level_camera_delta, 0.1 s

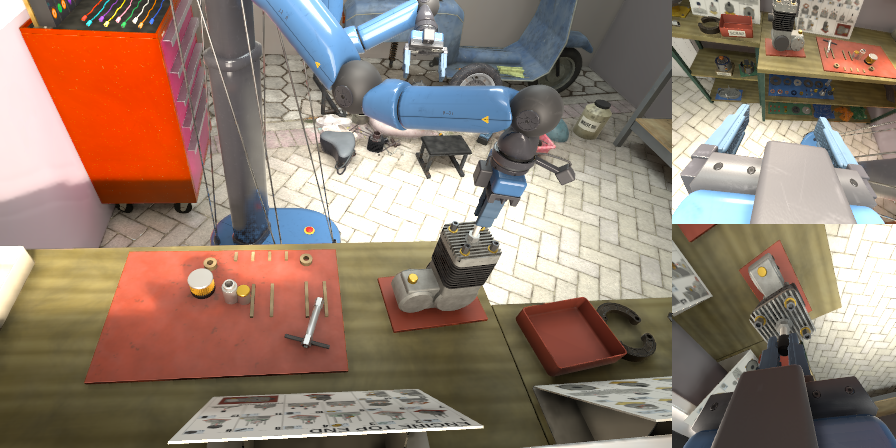R 325 519 534, 1 100 -1, 16 0 99, 16. L 299 525 1115, -3 54 -84, -100 0 4, 94. Base. Camera 803, 6 72 69, 100 -8 0

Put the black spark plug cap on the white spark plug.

R499509500501500501513 L501500499500500500500 B500500500
